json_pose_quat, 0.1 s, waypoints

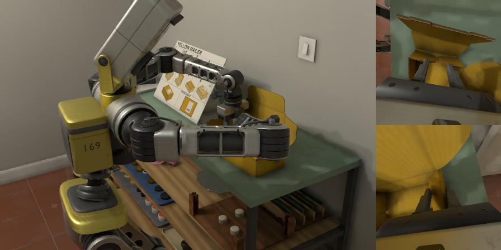R 529 -79 46, 64 15 -76, 19 -98 -4, 36. L 476 94 70, 3 0 -100, 98 18 3, 44. Base. Camera -252 -1132 751, 37 83 -41, 91 -42 -3
{"right": {"position": [0.529, -0.079, 0.046], "rotation": [0.049, -0.933, -0.082, -0.346], "gripper": 0.036}, "left": {"position": [0.476, 0.094, 0.070], "rotation": [0.011, 0.642, 0.767, 0.009], "gripper": 0.044}, "base": [0.000, 0.000, 0.000]}

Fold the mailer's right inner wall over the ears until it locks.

{"right": {"position": [0.531, -0.085, 0.037], "rotation": [0.033, -0.935, -0.091, -0.340], "gripper": 0.000}, "left": {"position": [0.475, 0.095, 0.056], "rotation": [0.001, 0.646, 0.763, 0.003], "gripper": 0.046}}
